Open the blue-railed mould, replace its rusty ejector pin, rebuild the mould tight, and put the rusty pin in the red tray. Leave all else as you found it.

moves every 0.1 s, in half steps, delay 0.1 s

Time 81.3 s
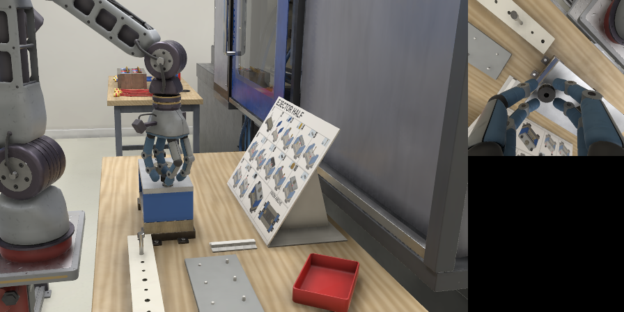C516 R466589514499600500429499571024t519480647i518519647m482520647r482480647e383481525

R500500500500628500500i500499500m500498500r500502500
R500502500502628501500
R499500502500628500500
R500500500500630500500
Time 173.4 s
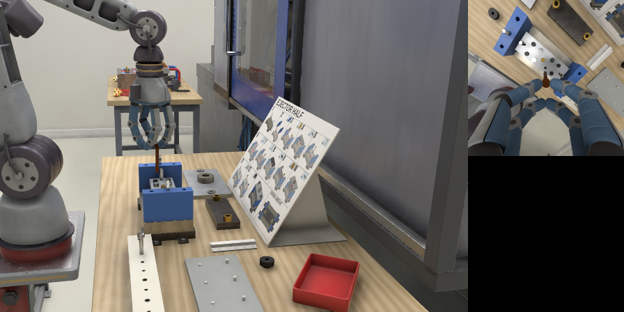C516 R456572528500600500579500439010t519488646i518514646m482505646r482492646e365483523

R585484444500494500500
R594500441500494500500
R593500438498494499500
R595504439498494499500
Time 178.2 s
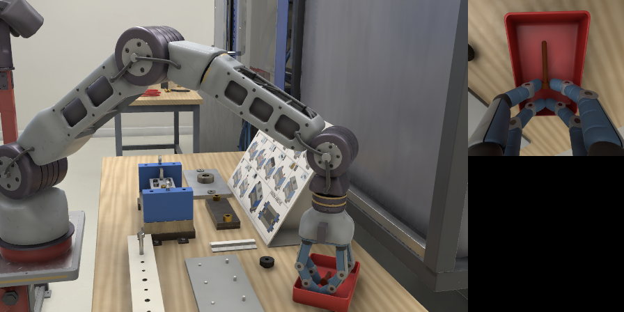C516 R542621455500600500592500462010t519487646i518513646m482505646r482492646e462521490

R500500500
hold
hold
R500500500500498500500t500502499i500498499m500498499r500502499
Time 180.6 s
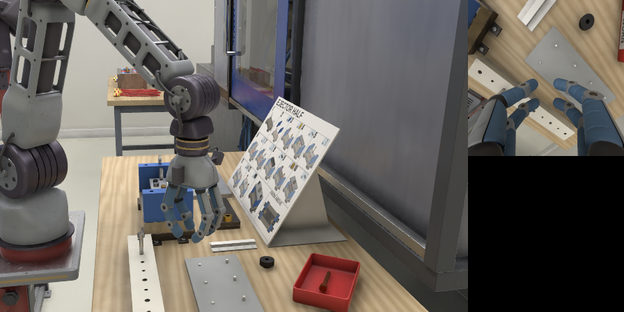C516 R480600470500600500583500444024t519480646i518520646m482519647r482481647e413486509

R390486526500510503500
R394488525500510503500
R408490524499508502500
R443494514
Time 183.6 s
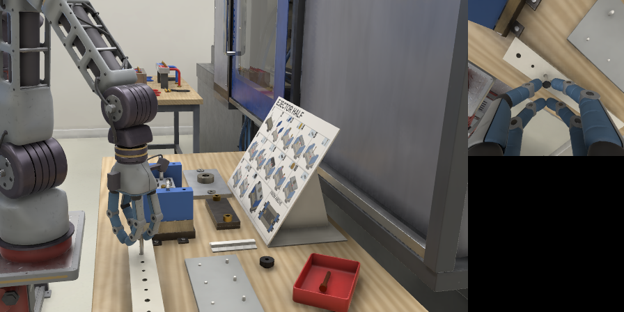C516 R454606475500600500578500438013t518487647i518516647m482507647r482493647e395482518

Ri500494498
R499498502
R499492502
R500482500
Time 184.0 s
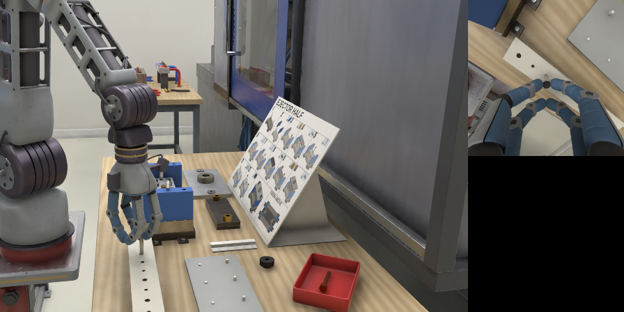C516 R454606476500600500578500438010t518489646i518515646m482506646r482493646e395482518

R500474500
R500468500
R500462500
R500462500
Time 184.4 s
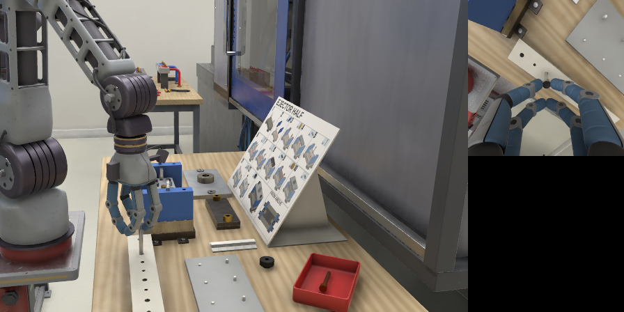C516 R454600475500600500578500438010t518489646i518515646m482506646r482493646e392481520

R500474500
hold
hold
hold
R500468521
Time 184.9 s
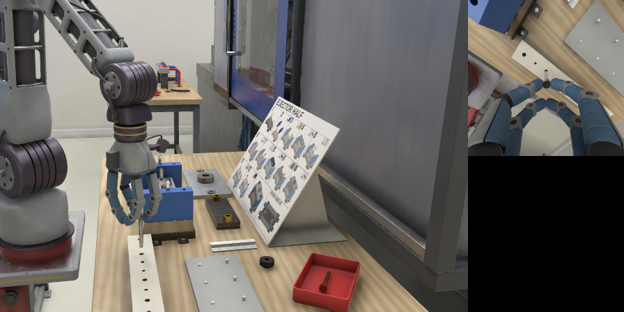C516 R454596475500600500578500438010t518489646i518515646m482506646r482493646e390481522

R499436544
R497412564
R501412569
R501410578
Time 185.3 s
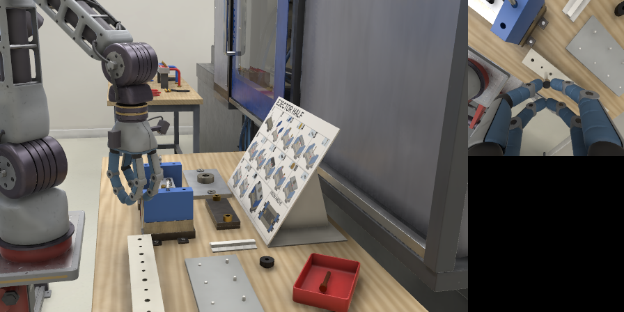C516 R454586483500600500578500438010t518489646i518515646m482506646r482493646e381481528

R501418581
R501440594
R503464606
R503484616
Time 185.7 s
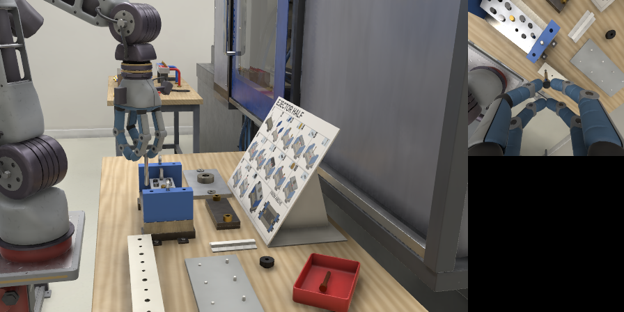C516 R454570499500600499578500438010t518489646i518515646m482506646r482493646e368483531

R503498616
R502522608
R502546592
R503572558
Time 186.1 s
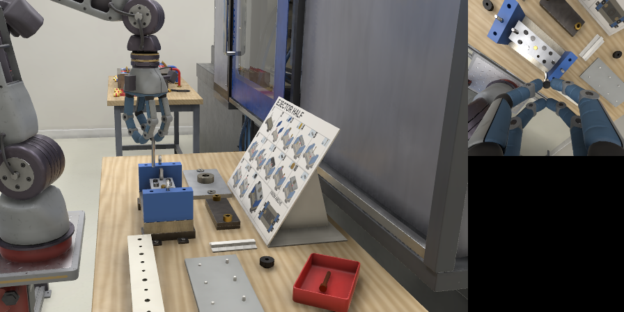C516 R454569522500600499578500438010t518489646i518515646m482506646r482493646e362484525

R502584525
R502562504
hold
hold
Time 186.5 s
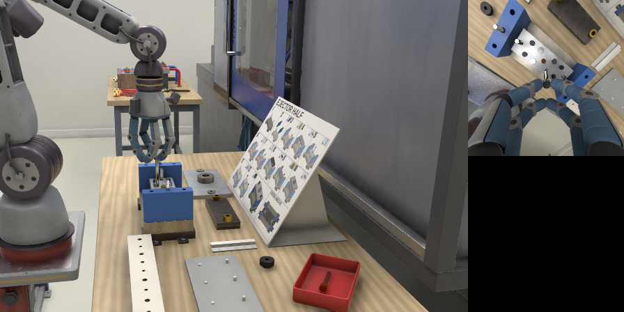C516 R454583529499600499578500438010t518489646i518515646m482506646r482493646e368483523

hold
R500506500
R503512500
R503514500
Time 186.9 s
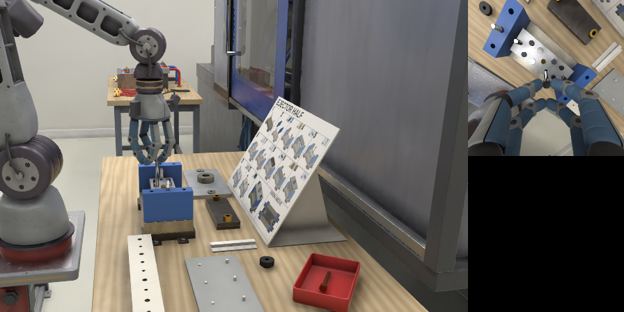C516 R454583529500600500578500438010t518489646i518515646m482506646r482493646e368483523

R503512500
R500510500
R500510500
R498510499
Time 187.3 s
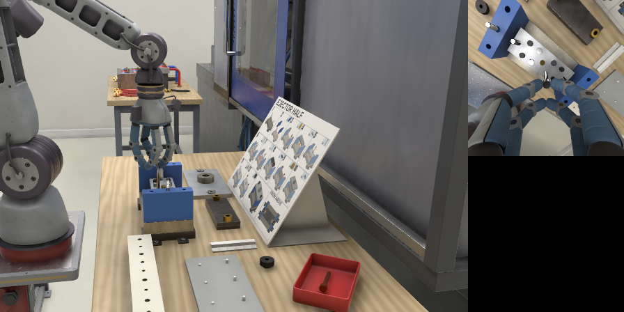C516 R455586529499600500578500438010t518489646i518515646m482506646r482493646e370482523

R500508500
R500504500
hold
hold
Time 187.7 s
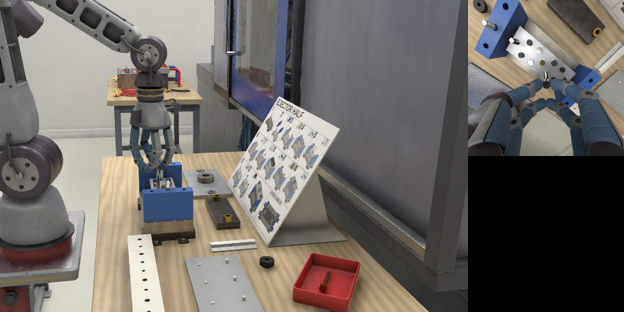C516 R455587529499600500578500438010t518489646i518515646m482506646r482493646e370482523

R500514500
R499526502
R499534502
R499532502
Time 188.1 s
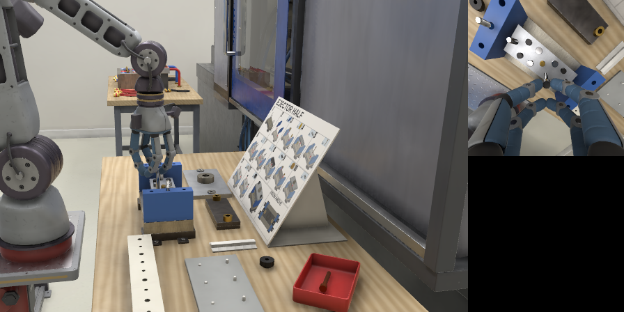C516 R455591529499600500578500438010t518489646i518515646m482506646r482493646e372482523

R500534500
R499532502
R500532500
R499528502
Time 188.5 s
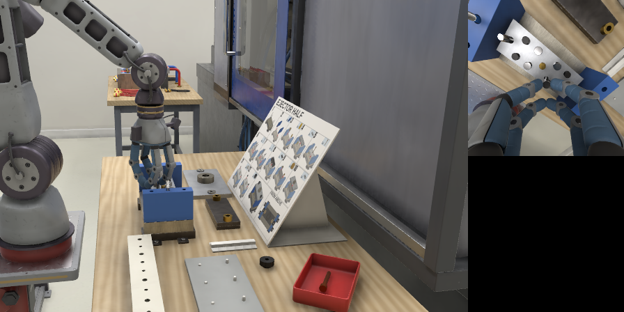C516 R454597529499600500578500438010t518489646i518515646m482506646r482493646e376481524

R499524502
R500518500
hold
hold
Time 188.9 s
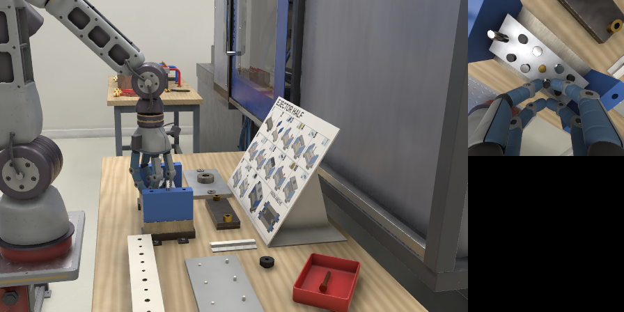C516 R454602529499600500578500438010t518489646i518515646m482506646r482493646e380481524

hold
Rt500502500i500496499m500497499r500503499
Rt500501500i500499500m500499500r500501500
Rt500499500i500501500m500501500r500499500
hold
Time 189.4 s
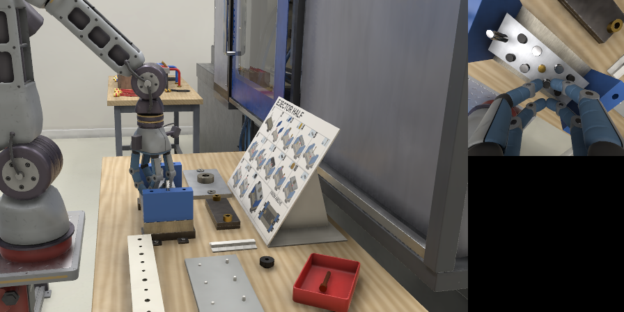C516 R454602529500600500578500438011t518488647i518515646m482506646r482493646e380481524

Rt500499500i500501500m500501500r500499500
Rt500499500i500501500m500501500r500499500
R500490500t500496500i500503500m500503500r500497500
R499478502t500492500i500508500m500509500r500491500
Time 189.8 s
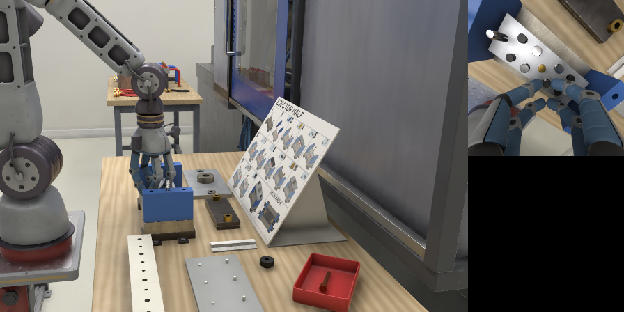C516 R454602529500600500578500438013t518487646i518516646m482508646r482492646e380481524

R500466500t500494500i500507500m500511500r500490500
R500456500t500497500i500503500
R500444500r500495500
R500440500i500498500
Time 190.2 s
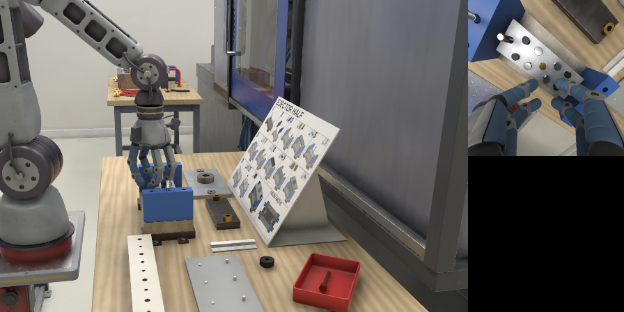C516 R454596529500600500578500438026t518480647i518523646m482517646r482483646e375482524

R500460500i500497500
R500484500
hold
hold
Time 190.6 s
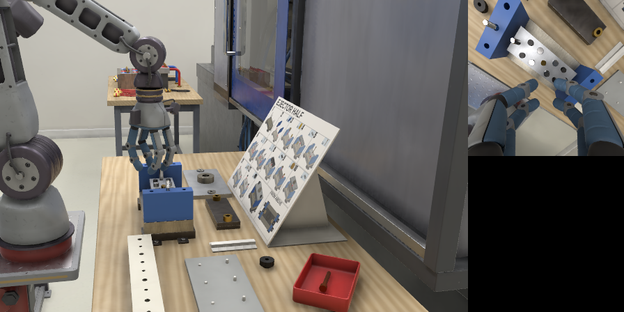C516 R454588530500600500578500438023t518480647i518520646m482519646r482481646e370482523

R522482508500490500500t500496500i500504500m500504500r500496500
R545468518500480500500t500493500i500508500m500508500r500492500
R572472530500468500500t500490500i500511500m500511500r500489500
R585490537500460500500t500489500i500512500m500512500r500488500
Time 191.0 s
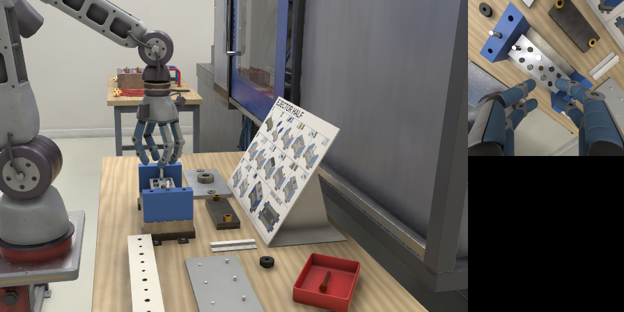C516 R460584532499600500584500445033t518475647i518524646m482524646r482476646e373482523

R598500540500456500500t500489500i500512500m500512500r500488500
R598500540501456498500t500489500i500512500m500512500r500488500
R598502540501456498500t500489500i500511500m500511500r500489500
R595506540501456498500m500508500
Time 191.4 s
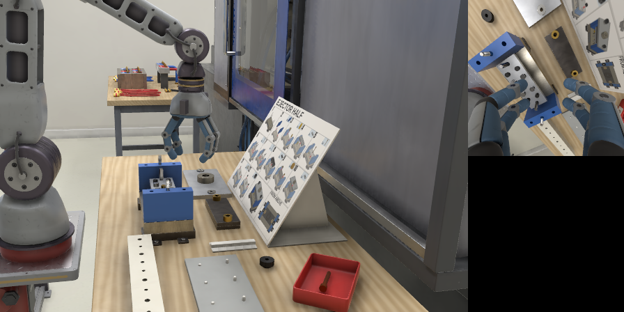C516 R479583540499600500596500473060t518462647i518538647m482538647r482462646e392481525

R582532534500456500500
R561562524500456500500
R536588513500456500500
R516598506501460498500
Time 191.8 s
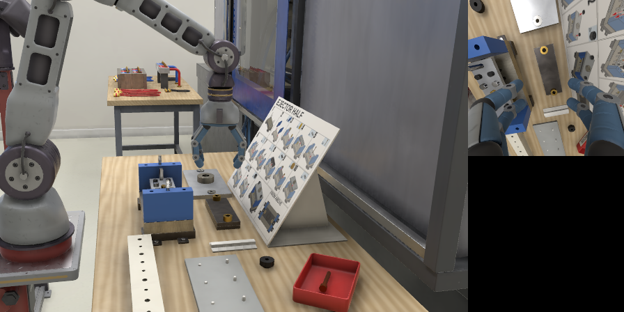C516 R494592546499600500600501503071t518456647i518543646m482544646r482457646e410484529

R504598501501472498500
R500586500501486498500
R500554500
hold
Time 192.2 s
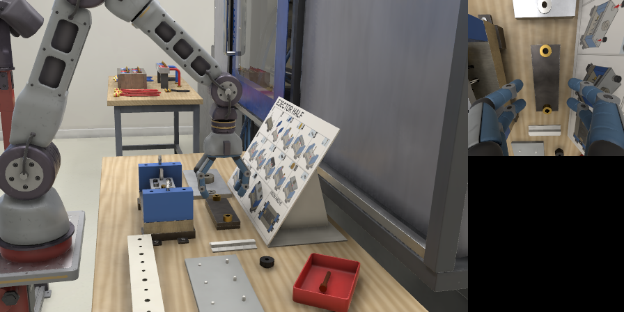C516 R495610546499600500598501520071t518456647i518543646m482544646r482457646e422487531

hold
hold
R500520500
R500540500
R500548500
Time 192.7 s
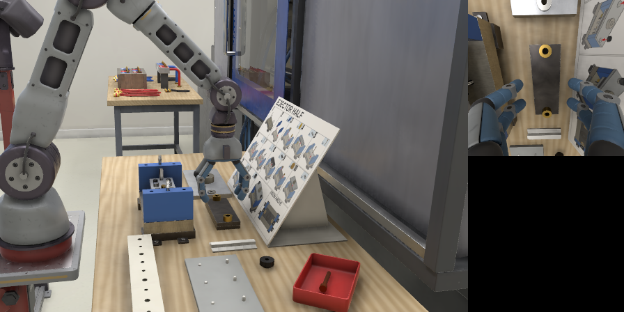C516 R495612546500600500598500520071t518456647i518543646m482544646r482457646e424488532

R500538500
R501532498
R500524500
R500514500
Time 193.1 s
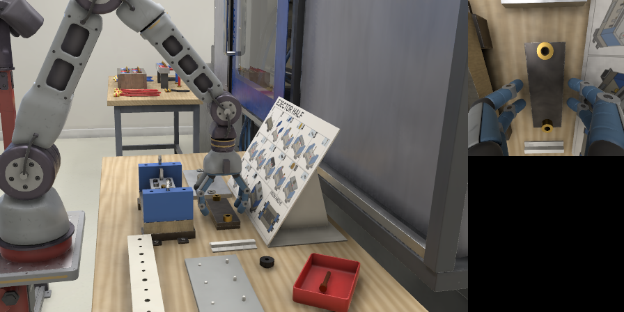C516 R495620546500600500598500520071t518456647i518543646m482544646r482457646e429490533

hold
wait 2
Rt500504500i500496500m500496500r500504500
Rt500505500i500495500m500495500r500505500
Rt500505500i500495500m500495500r500505500
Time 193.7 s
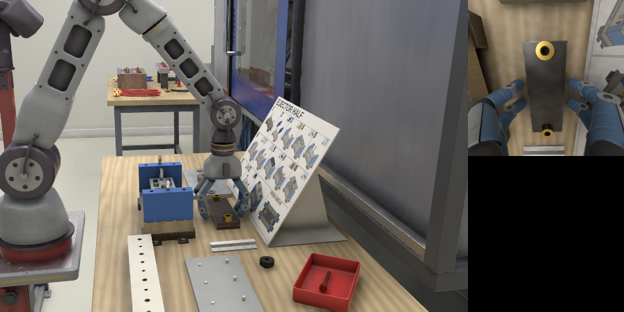C516 R495622546500600500598500520068t518458647i518542646m482542646r482458646e431491533

Rt500505500i500495500m500495500r500505500
Rt500505500i500495500m500495500r500505500
Rt500505500i500495500m500495500r500505500
Rt500505500i500495500m500495500r500505500
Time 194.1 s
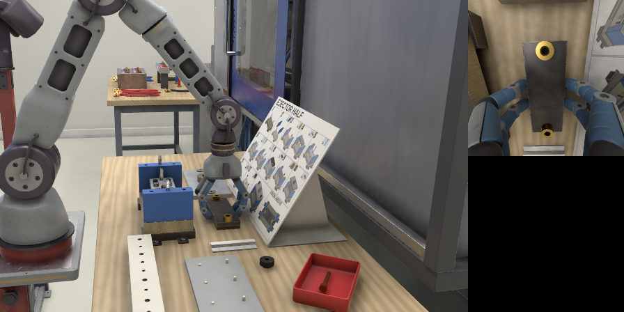C516 R495622546500600500598500520057t518464647i518537647m482537647r482464646e431491533

Rt500501500i500499500m500499500r500501500
Rt500511498i500483497m500483497r500516497
Rt500522493i500468490m500468490r500531490
Rt500530490i500458484m500458484r500542484
hold
R500492500r500540485
R500484500i500459484
R500472500
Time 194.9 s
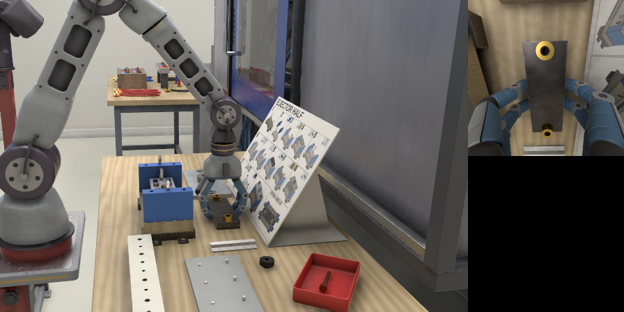C516 R495622546499600500598500520051t518467646i518534646m482534646r482467646e431491533

R502462501
R500454500
R500446500
R498458499
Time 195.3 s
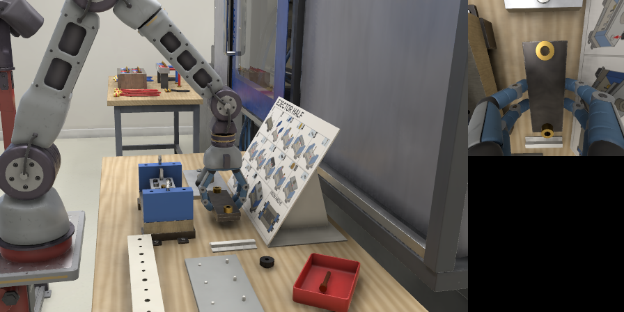C516 R495615546500600500598500520051t518467646i518534646m482534646r482467646e427489532

hold
hold
R500494500
hold
R500474500
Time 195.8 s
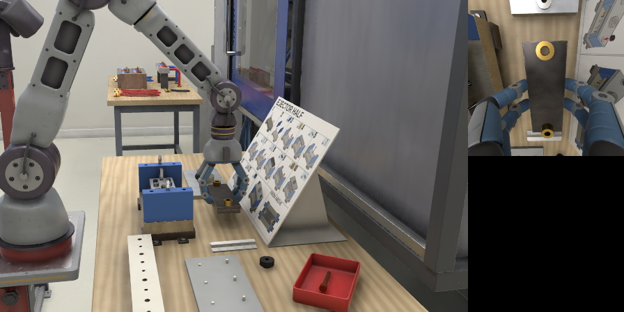C516 R495612546500600500598500520051t518467646i518534646m482534646r482467646e424488532

R500438500
R500406500
R498390499
R490392496
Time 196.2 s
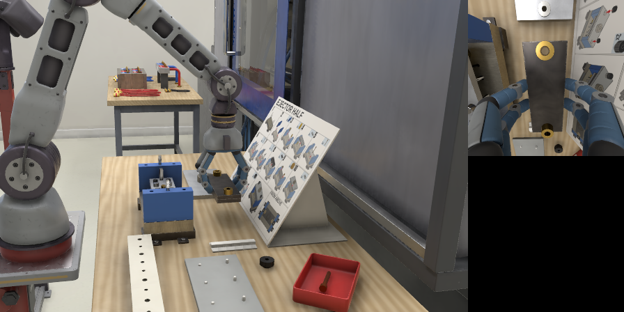C516 R495603546500600500598500520051t518467646i518534646m482534646r482467646e418486531

R473396495
R448422489
R419456483
R401484477
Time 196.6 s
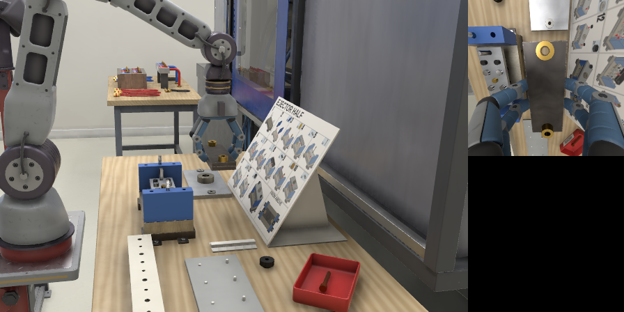C516 R490583545500600500598500520051t518467646i518534646m482534646r482467646e405483528

R393494476
R398502477
R402514479
R424530484
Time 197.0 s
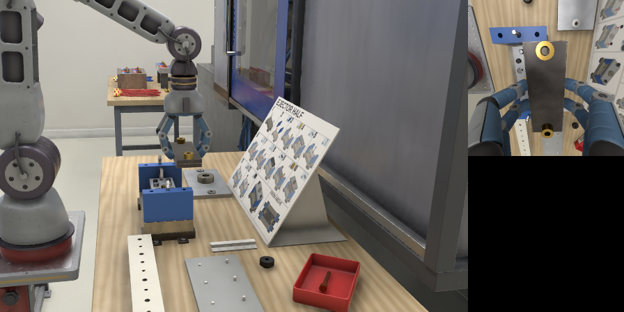C516 R470583541500600500598500520051t518467646i518534646m482534646r482467646e385481524

R460544492
R490540499
R500520500
hold
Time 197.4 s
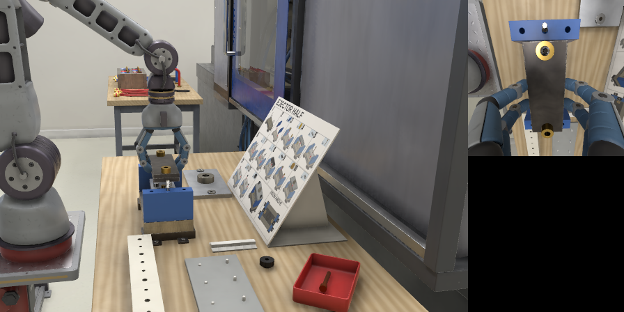C516 R460591539500600500598500520051t518467646i518534646m482534646r482467646e379481523

hold
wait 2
R500496500
R500498500
R500500500
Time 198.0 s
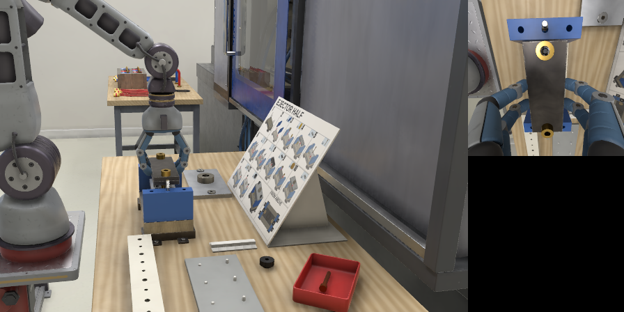C516 R460592539500600500598500520051t518467646i518534646m482534646r482467646e379481523

R500500500
R500502500
R500504500
R500504500
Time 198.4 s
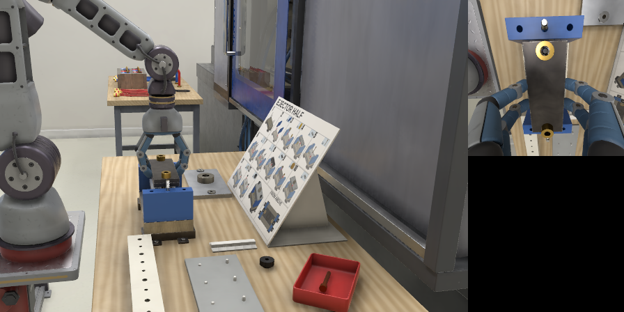C516 R460593539500600500598500520051t518467646i518534646m482534646r482467646e380481523

R500502500
R500500500
hold
R500494500
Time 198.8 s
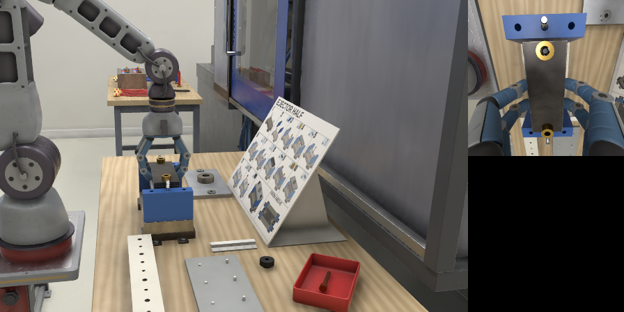C516 R460595539500600500598500520051t518467646i518534646m482534646r482467646e381481524

hold
hold
R500504500
R500514500
R500520500
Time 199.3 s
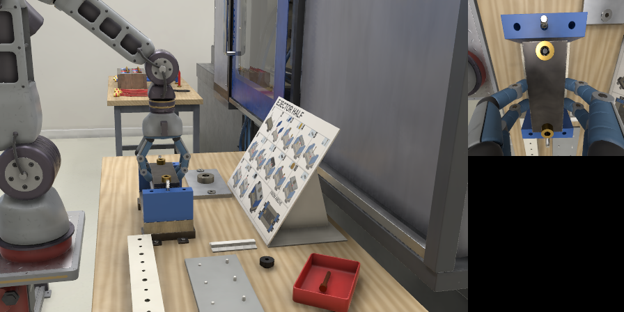C516 R460596539500600500598500520051t518467646i518534646m482534646r482467646e382481524

R500518500
R500514500
R500512500
hold
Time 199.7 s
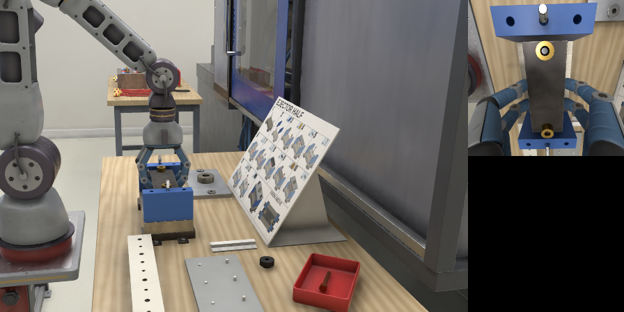C516 R460601539500600500598500520051t518467646i518534646m482534646r482467646e385481524

R500498500
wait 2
R500502500t500515497i500478495m500478495r500521495
Rt500499500i500499500m500499500r500501500
Ri500501500m500501500r500499500
hold
Rt500500499m500501500
R500496500t500499500i500501500r500500499
R500466500t500496500i500504500m500504500r500496500
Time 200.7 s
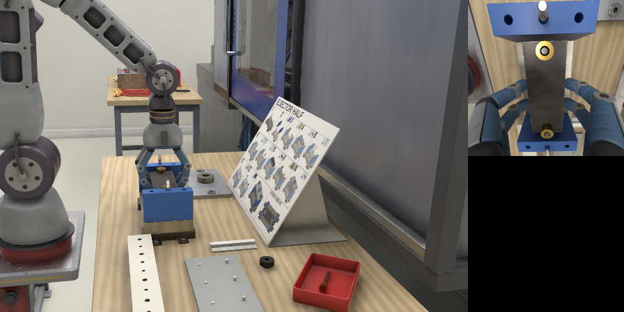C516 R460601539500600500598500520056t518464646i518536646m482537646r482464646e386481524

R500430503t500491500i500509500m500509500r500491500
R504410520t500493500i500508500m500507500
R513416540i500504500
R525446569m500501500r500498500
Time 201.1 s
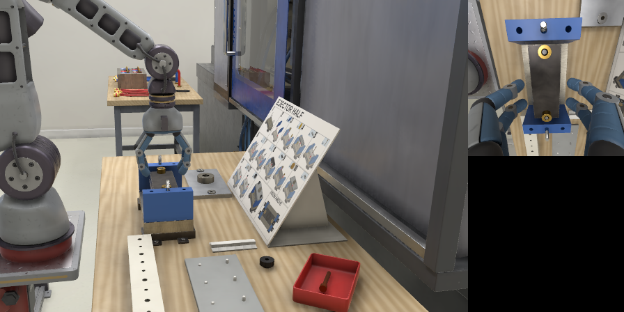C516 R460590540500600500598500520070t518457646i518543647m482543647r482458646e379481523

R532478591
R536498605
R534500607
R536502608
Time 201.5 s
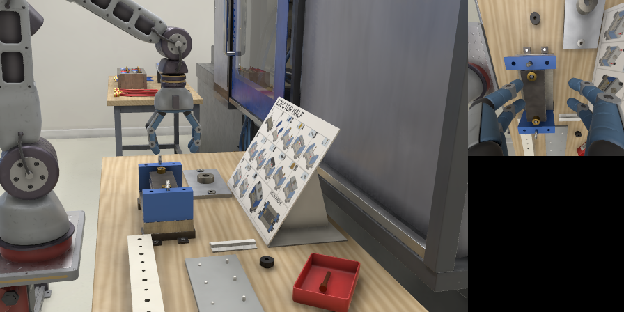C516 R466583556500600500598500520072t518456646i518544646m482544647r482456646e386481524

R536502605
R536504605
R536512602
R534534595
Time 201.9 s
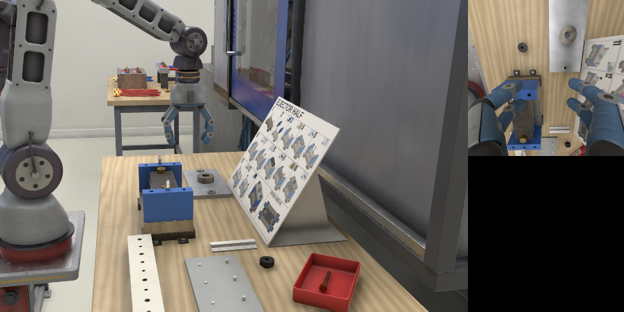C516 R473583578500600499598501520072t518456646i518544646m482544647r482456646e400482532

R530558584
R525576575
R523584568
R520584557
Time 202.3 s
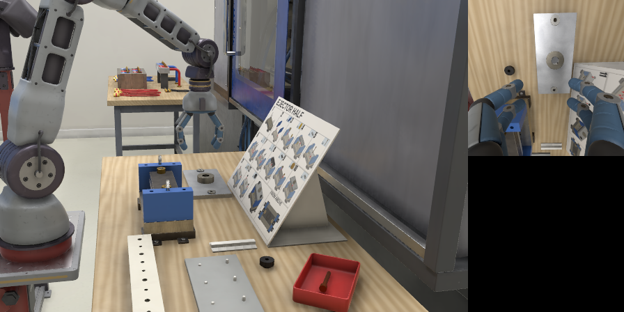C516 R479594596499600499598501520072t518456646i518544646m482544647r482456646e413486545

R516576546
R509546526
R504518511
hold
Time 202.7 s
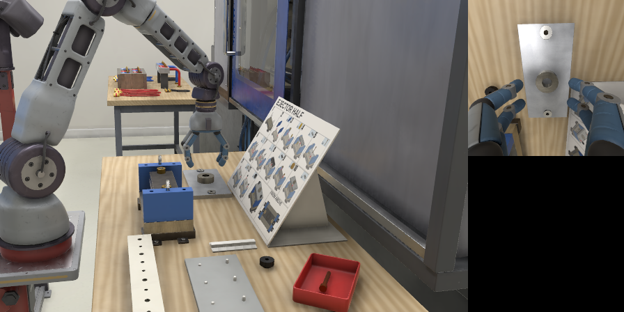C516 R482608605499600499598501520072t518456646i518544646m482544647r482456646e423492554

hold
hold
R498516499t500504500i500496500m500496500r500504500
R501530498t500505500i500493500m500495500r500505500
R501538498t500505500i500495500m500495500r500505500
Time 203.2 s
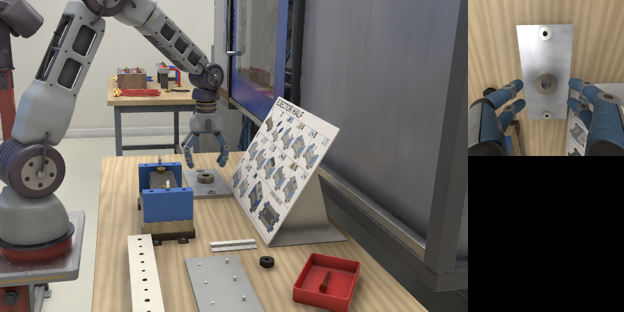C516 R482609605500600500598500520071t518457646i518544646m482544647r482456646e423492555

R500534500t500505500i500495500m500495500r500505500
R500530500t500505500i500495500m500495500r500505500
R500524500m500495500r500505500
R500518500t500504500i500494499m500494499r500506500
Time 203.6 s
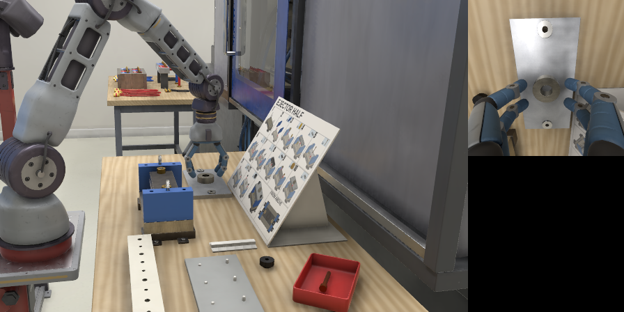C516 R482616605500600500598500520058t518463646i518537647m482537647r482462646e426494557

R500516500t500512498i500483497m500483497r500517497
R500510500t500500501i500499500m500499500r500501500
R500504500t500497501i500504501r500497501
Rt500494501i500509502
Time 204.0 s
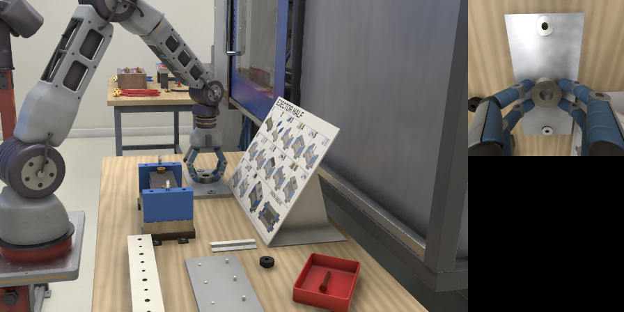C516 R482619605500600500598500520038t518472646i518526645m482526645r482474645e427495558

Ri500504501m500504501
hold
Rt500504500i500496500m500496500r500504500
Rt500505500i500494500m500495500r500505500
Rt500505500m500495500r500505500
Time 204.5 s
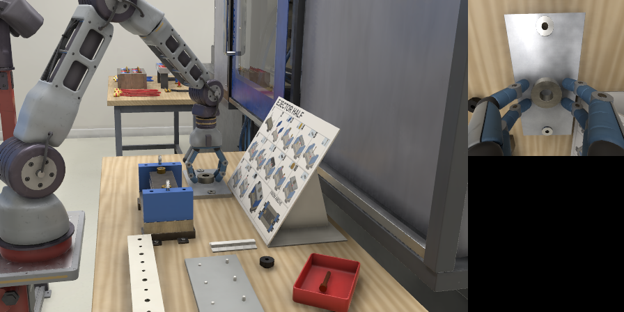C516 R482619605500600500598500520051t518467647i518534647m482533647r482467647e427495558

Rt500505500i500494500m500495500r500505500
Rt500505500i500494500m500495500r500505500
Rt500505500i500494500m500495500r500505500
Rt500505500i500494500m500495500r500505500
